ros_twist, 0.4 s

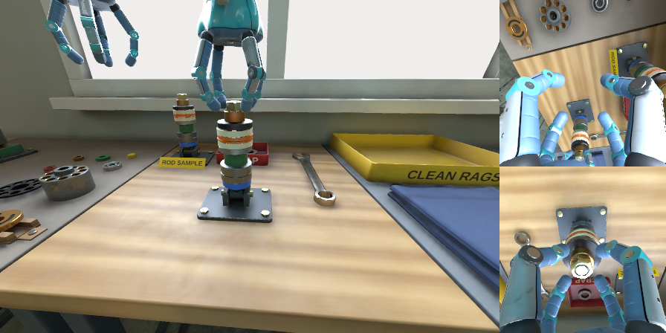R 459 30 188, 0 0 -100, 78 62 0, 46, tips 0 -30 123, 29 0 123, 0 30 124, -30 0 123. L 541 266 255, -1 1 -100, 88 48 0, 59, tips 0 36 123, 36 0 123, 0 -37 123, -37 0 123. Base. Camera 170 2 210, 91 1 -41, 1 -100 0

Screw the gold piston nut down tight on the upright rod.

right_twist: {linear: {x: 0.001, y: 0.000, z: 0.002}, angular: {x: 0.00, y: 0.00, z: 0.00}}
right_gripper: {position: 0.039}
right_thumb: {thumb_x: 0.000, thumb_y: 0.013, thumb_z: 0.000}
right_index: {index_x: -0.010, index_y: 0.000, index_z: 0.001}
right_middle: {middle_x: 0.000, middle_y: -0.011, middle_z: 0.002}
right_ring: {ring_x: 0.009, ring_y: 0.000, ring_z: -0.001}
left_twist: {linear: {x: 0.000, y: 0.000, z: 0.000}, angular: {x: 0.00, y: 0.00, z: 0.00}}
left_gripper: {position: 0.059}
left_thumb: {thumb_x: 0.000, thumb_y: 0.000, thumb_z: 0.000}
left_index: {index_x: 0.000, index_y: 0.000, index_z: 0.000}
left_middle: {middle_x: 0.000, middle_y: 0.000, middle_z: 0.000}
left_ring: {ring_x: 0.000, ring_y: 0.000, ring_z: 0.000}
cmd_vel: {linear: {x: 0.000, y: 0.000}, angular: {z: 0.000}}
